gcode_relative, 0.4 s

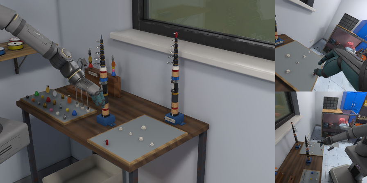R 435 -207 161, 31 -14 -94, -32 -95 3, 8, tips 13 25 105, 13 54 105, 5 37 62. Base. Camera -677 -905 748, 83 41 -38, 43 -90 -2

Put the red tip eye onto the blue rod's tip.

G91 G1 X-24.7 Y-10.3 Z-61.5 A0.7 B-1.8 C-1.2 S7.1
